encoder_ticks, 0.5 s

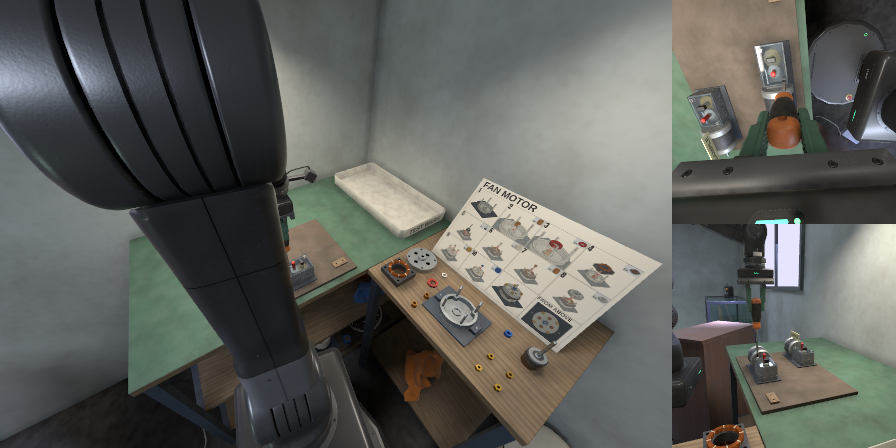R joints -1 8 102 0 70 83, 394 -61 1098, 1 0 -100, -99 -14 -1, 31. Torso joints 479. Camera -91 -29 1528, 71 -26 -66, -35 -94 0
2040,2140,3208,2049,2839,2988,31,479

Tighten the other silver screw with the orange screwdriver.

2039,2135,3201,2049,2853,3204,0,479
